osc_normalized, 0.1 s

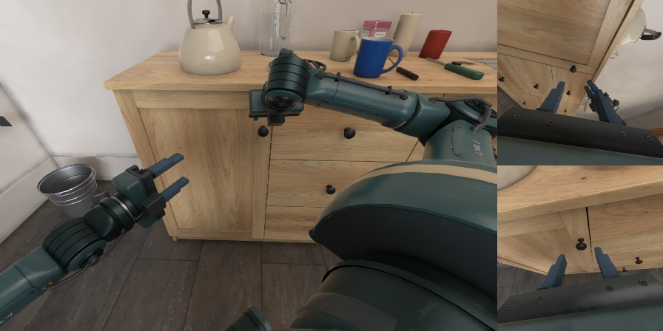R 432 -446 765, 60 -49 -63, -63 -78 1, 53. L 458 -194 706, 26 -97 -1, 1 -1 100, 56. Camera 92 -59 1001, 58 -54 -61, -68 -73 0

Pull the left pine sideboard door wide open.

[-0.001, 0.000, -0.047, 0.000, 0.000, 0.000, 0.03, 0.000, 0.000, -0.047, 0.000, 0.000, 0.000, -0.01]
